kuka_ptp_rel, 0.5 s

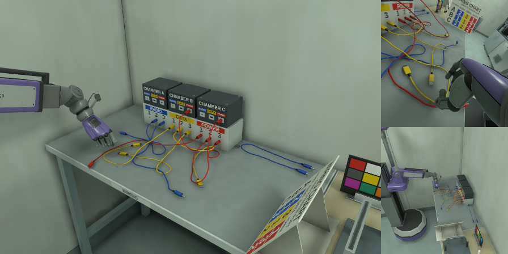R joints -25 68 63 -38 -74 131, 576 116 815, 25 6 -97, 4 -100 -6, 13, tips 17 25 104, 17 70 106, 6 36 87, -9 31 78, -18 32 70. Torso joints 714. Base. Camera 71 -849 1423, 62 63 -46, 70 -71 -2

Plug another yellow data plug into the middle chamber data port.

PTP_REL {A1 2.50, A2 0.88, A3 54.7, A4 -0.21, A5 0.75, A6 -2.48}
